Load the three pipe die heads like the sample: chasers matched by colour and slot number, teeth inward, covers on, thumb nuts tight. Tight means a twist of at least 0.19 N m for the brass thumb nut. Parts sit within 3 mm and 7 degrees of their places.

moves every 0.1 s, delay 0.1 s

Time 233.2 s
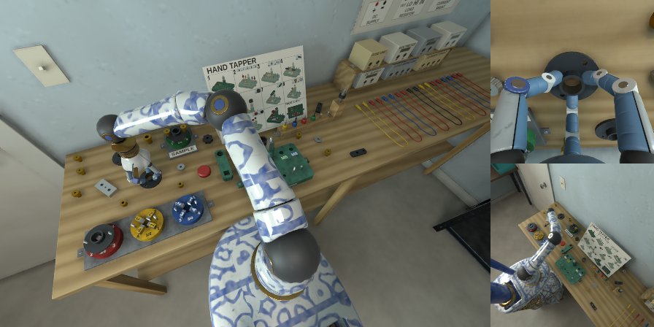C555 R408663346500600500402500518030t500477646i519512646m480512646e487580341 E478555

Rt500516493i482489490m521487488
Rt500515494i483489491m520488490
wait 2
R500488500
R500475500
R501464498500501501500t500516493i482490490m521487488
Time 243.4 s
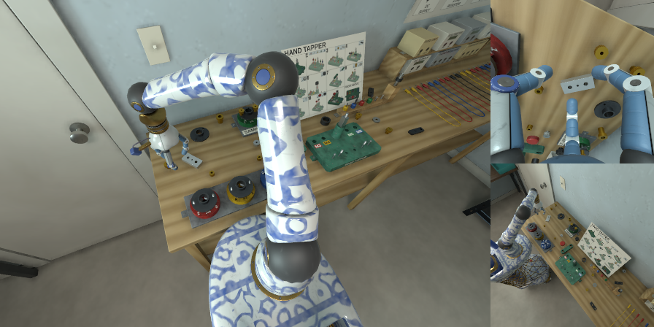C555 R436643353502600500476500597059t500462647i533519647m468519647e510554332 E478555

hold
hold
hold
hold
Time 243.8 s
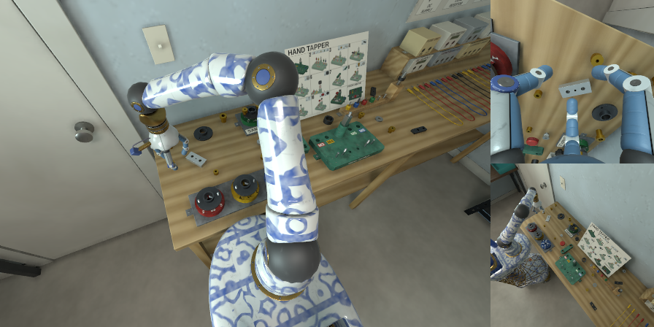C555 R436643353501600500476500597059t500462647i533519647m468519647e509554332 E478555

hold
hold
R504500514500501500500
R509500531
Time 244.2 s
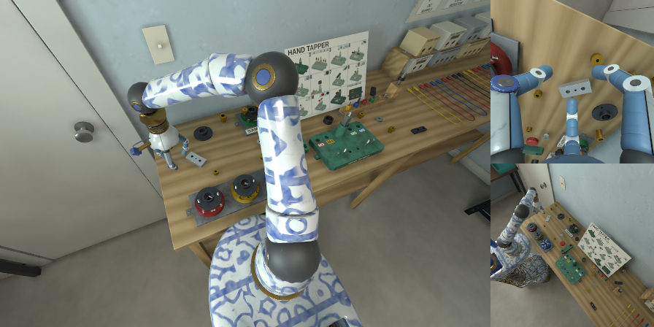C555 R436643353501600500476500597059t500462647i533519647m468519647e509554332 E478555

R515500549500502500500
R518499561500503500500e506520518
R520499567500503501500e504526521
R520501568501503501500e499528519
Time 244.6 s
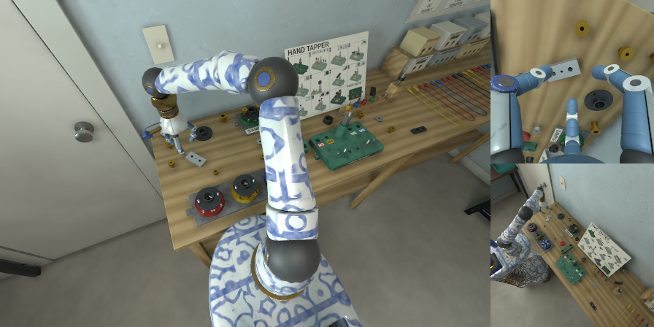C555 R441643371501600500479501598059t500462647i533519647m468519647e511560337 E478555

R519504562501503500500e494529517
R516508553501503500500e490528515
R511516538e491524512
R506521523502501500500e495520510
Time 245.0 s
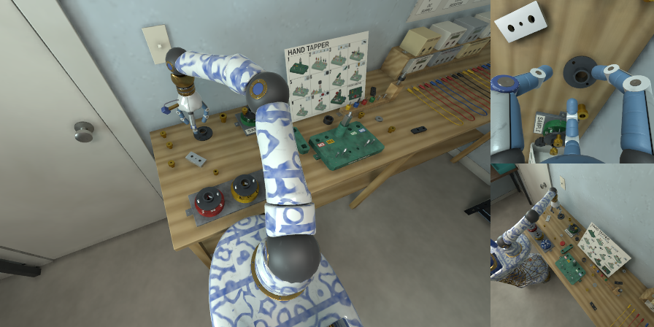C555 R447644395500600499482501598059t500462647i533519647m468519647e509573345 E478555

R502515511e498511505
R501506504
hold
hold
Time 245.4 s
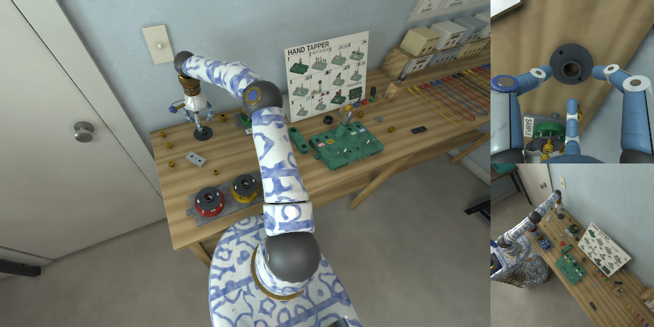C555 R449651404500600500484500599059t500462647i533519647m468519647e508578347 E478555

R501507499500499500500
R501515499500497500500
R501519499500497500500
R501519499500498500500
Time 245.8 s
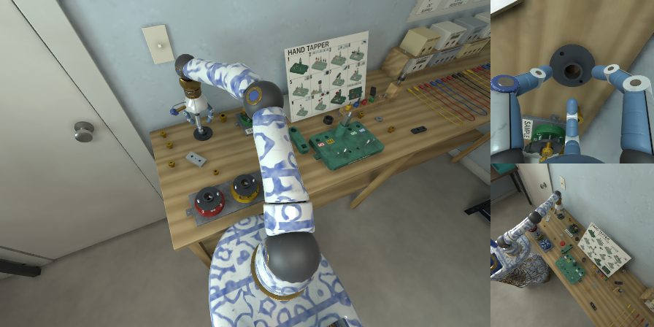C555 R450654404500600500482500598059t500462647i533519647m468519647e508579348 E478555

R501516499
R500513500
R500510500
R500507500
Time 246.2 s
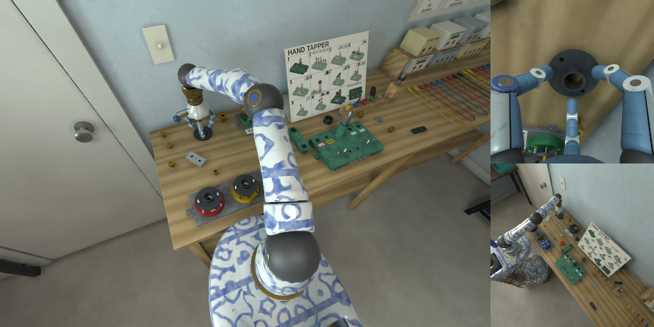C555 R450661403500600500480500598059t500462647i533519647m468519647e509581349 E478555

hold
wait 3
Rt500504500i497498500m503498500
Rt500506500i496497500m505497500
Rt500501500i496497500
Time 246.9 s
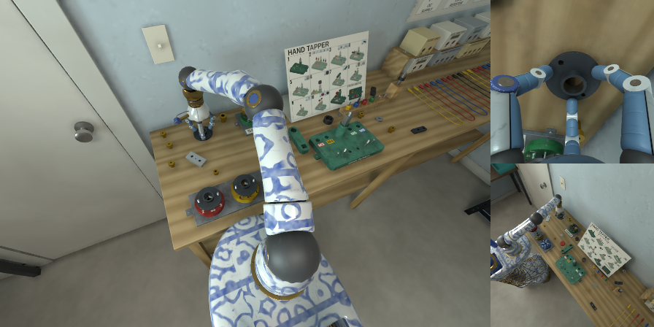C555 R450663404500600500480500598058t500462647i532519647m468518647e509582349 E478555

Ri495497500m505497500
Ri495497500m505497500
Ri495497500m505497500
Ri495497500m505497500
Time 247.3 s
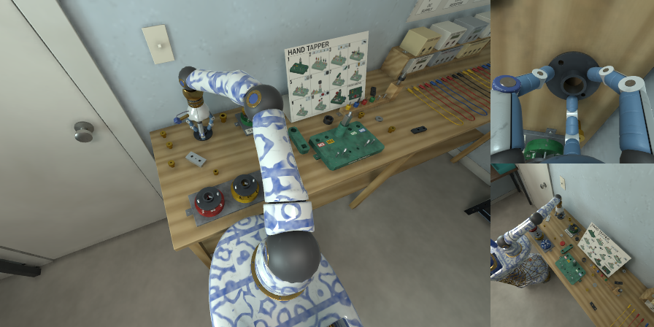C555 R450663404500600500480500598048t500464647i527515647m474515647e509582349 E478555

Ri495497500m505497500
Ri495497500m505497500
Ri499500500m505497500
Rt500509497i490494495m510494495
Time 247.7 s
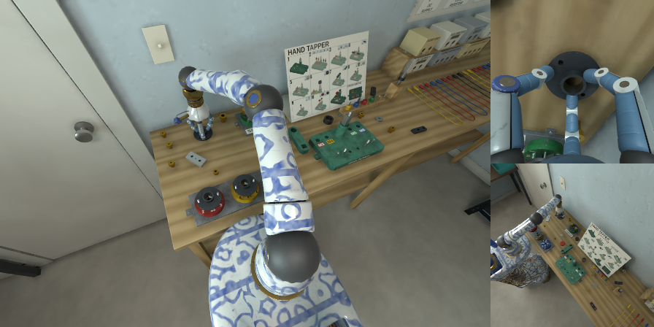C555 R450663404500600500480500598042t500464647i522513647m479512647e509582349 E478555

Rt500517494i480489489m520489488
Rt500523491i472484483m527485482
Rt500518493i477487486m522488486
Rm520489488
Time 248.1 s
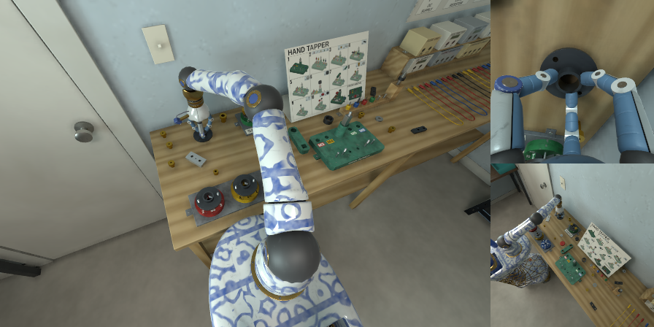C555 R450663403500600500480500598028t500471645i517510645m485508644e509582349 E478555

Ri479487487
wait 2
R500486500
R501472500
R505462498
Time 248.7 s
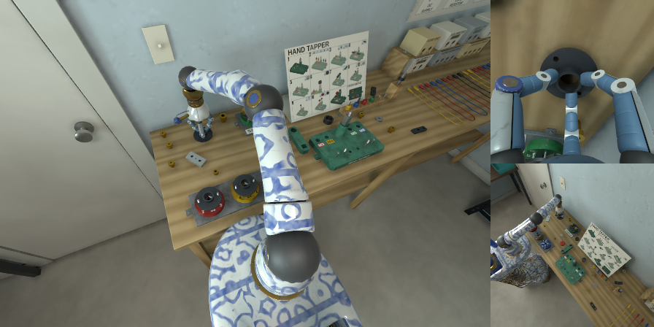C555 R450663403500600500480500598028t500471645i517510645m485508644e509581349 E478555

R512460497500502500500i480486487e511481493
R529466495500505500500e526477492
R546476491500508500500e539471488
R558487489500509500500e546471484
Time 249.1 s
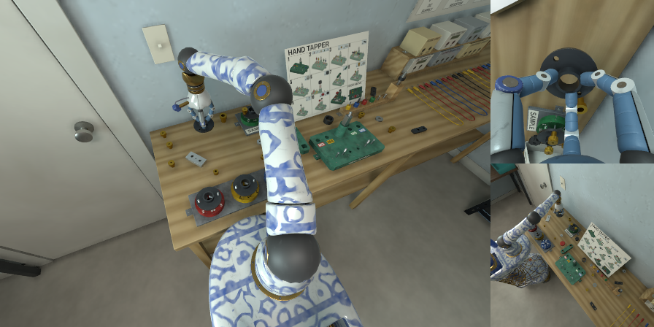C555 R454647403500600501482499598028t500471645i517510645m485507644e515573345 E478555

R563495487499510500500e547475481
R566499487499511499500e545479479
R566499487499511499500i481485487m519489488
R566499488499510500500
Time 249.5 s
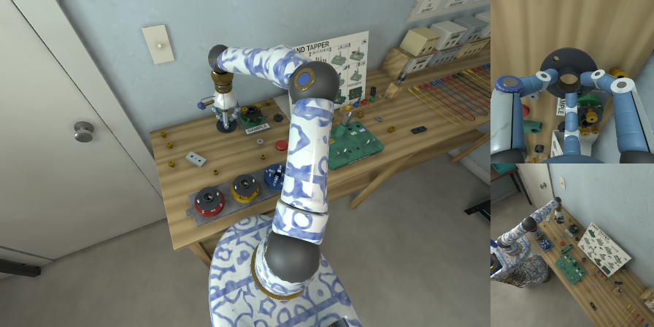C555 R478643398500600501496499600028t500471645i517510645m485507644e534561337 E478555

R566499488499510500500
R564499488499510500500e532488475
R559499488499510500500e528491477
R548499490499508499500e520493481
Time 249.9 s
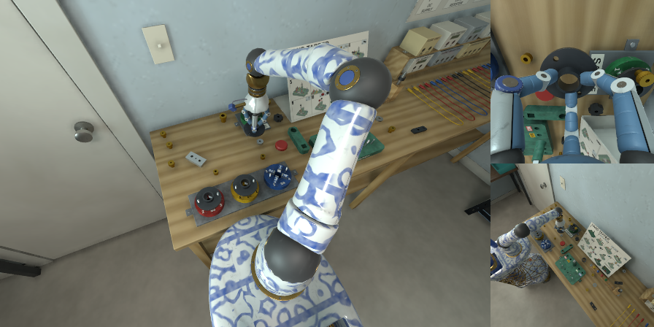C555 R509643393500600501513499599028t500471645i517509645m485507644e550554326 E478555

R534499493500506499500
R517499497
R506499499
hold
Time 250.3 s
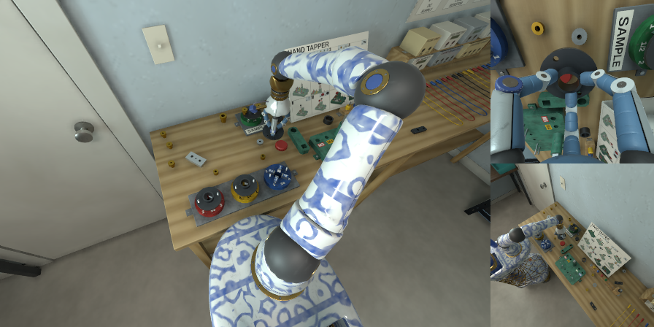C555 R525643390500600501522499598028t500471645i517509645m485507644e556552320 E478555

Rt500518493i481485488m518489489
hold
hold
R499499500
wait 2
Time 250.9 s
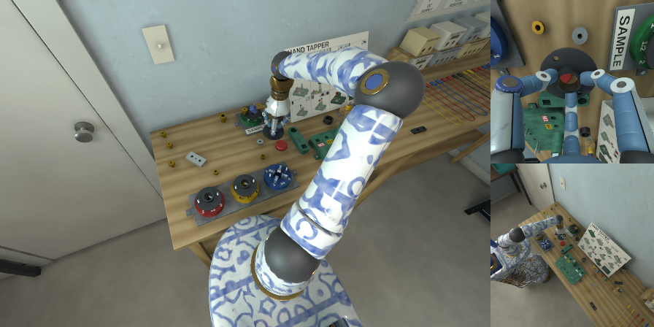C555 R525643390501600501522499598028t500470645i517509645m485507644e556552320 E478555

hold
R500499499t500519492i481484487 B500502500
B500508500
B500516500
B500524500
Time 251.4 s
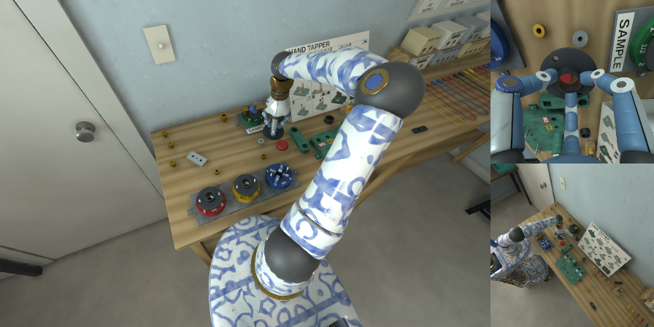C555 R524643390500600501522499598028t500470645i518509645m485507644e556552320 E478555

Rm517489490 B499532500
B499539499
B500545499
B500550500
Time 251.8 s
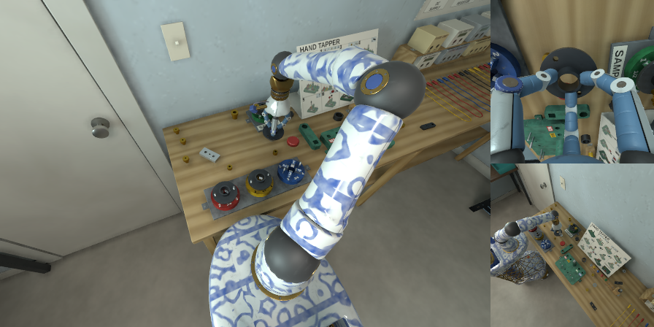C555 R524643390500600501522499598028t500470645i518509645m484507644e556552320 E478555

B499554500
B499556500
B499557499
B499556499
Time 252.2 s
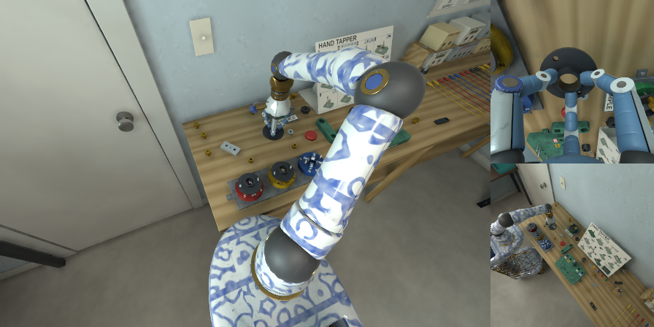C555 R525643390501600501522499598028t500470645i518509645m484507644e556552320 E478555

B499554500
B500551500
B500547500
Rt500520492i482484488m516489490 B500541500
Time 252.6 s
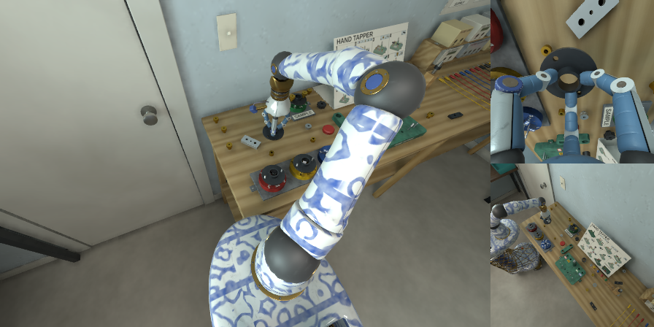C555 R525643390501600501522499598028t500470645i518509645m484507644e558552321 E478555

B499534500
B499526499
B500518499
B500509500
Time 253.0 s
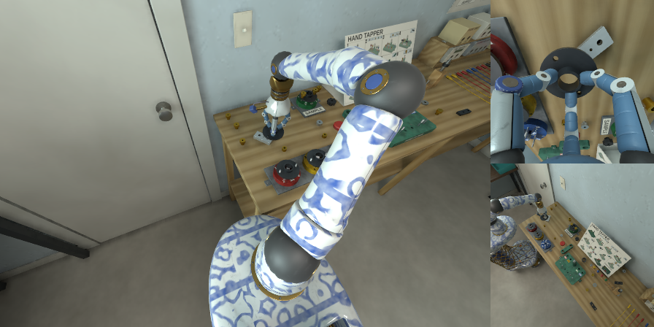C555 R525643390501600501522499598028t500470645i518509645m484507644e557552320 E478555

hold
hold
hold
hold
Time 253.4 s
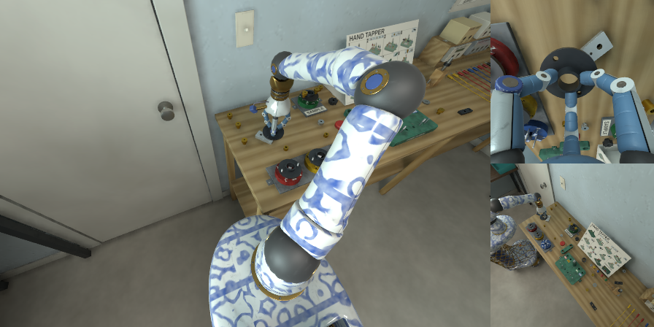C555 R525643390501600501522499598028t500470645i518509645m484507644e556552319 E478555

hold
R501497500
R506485498500501500500
R515473496500503500500
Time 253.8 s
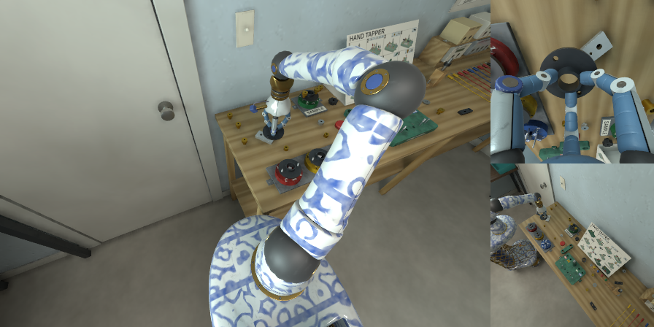C555 R525642390501600501522499598028t500470645i518509645m484507644e556552319 E478555

R532470494500505500500
R548474492499507501500t500521491i482483488m515489491e513492477
R562484489499510501500e519497477
R569494487499511500500e521501479
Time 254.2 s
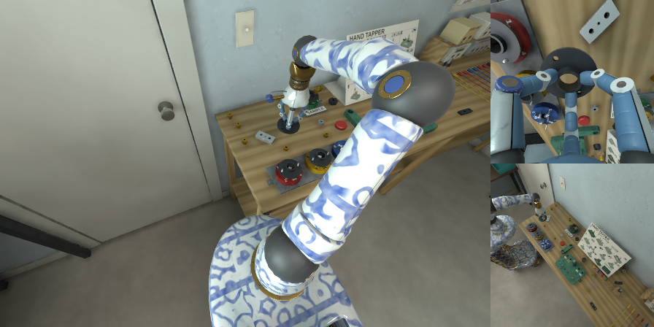C555 R537632388500600501528499596028t500470645i518509645m484507644e558547311 E478555

R570499487499511500500e520503482
R571499487499511500500e520506485
R571499487500511500500e520509488
R570502488500511500500e520512491
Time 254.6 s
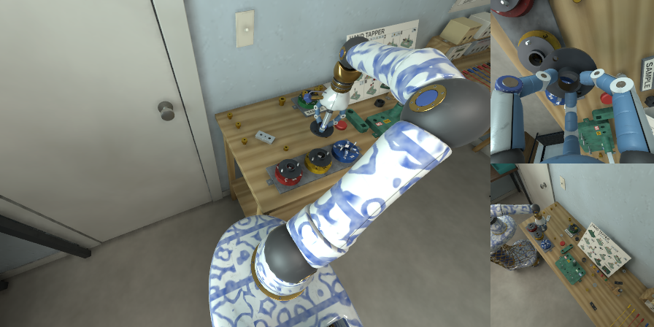C555 R567631383499600500544501590028t500470645i518509645m484507645e567549303 E478555

R564514488499511500500e522516496
R555526490499509500500
R538531494500506499500
R521529497
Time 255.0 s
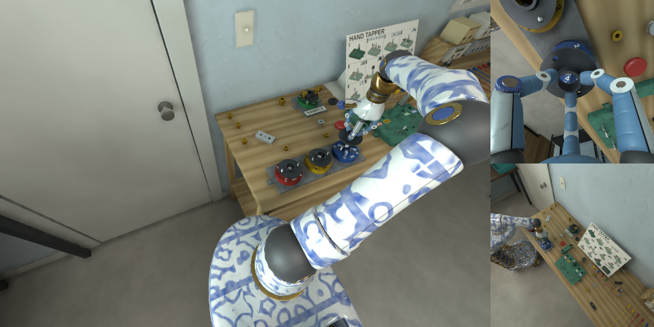C555 R596638378497600499558502582028t500470645i518509645m484507645e577556301 E478555

R508517498500501499500
hold
R499499500
hold
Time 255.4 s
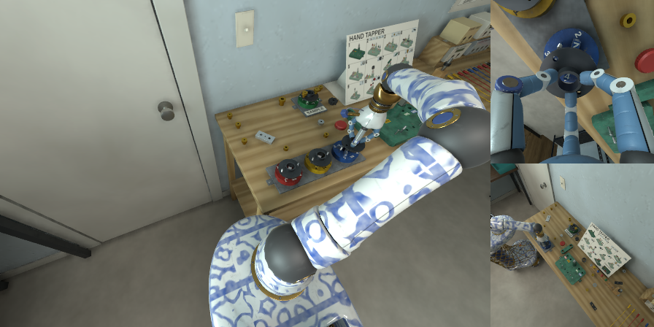C555 R600645377498600500559501581028t500470645i518509645m484507645e580559302 E478555

hold
hold
R495502502501501500500
R492504503
R494502502
